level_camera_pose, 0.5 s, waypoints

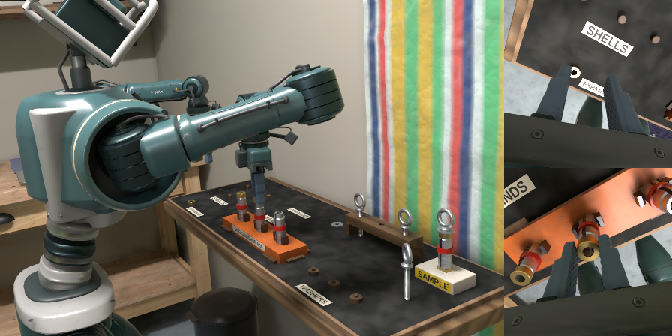R -13 365 1122, 0 100 0, 23 0 -97, 22. L -169 340 1451, 0 100 0, 68 0 -73, 35. Base. Camera 484, -2 25 97, 100 8 0
R497591531500600500523500403022 L458585613500600500568500427035 B500500500

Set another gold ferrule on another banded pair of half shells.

R497593531499600499524499403019
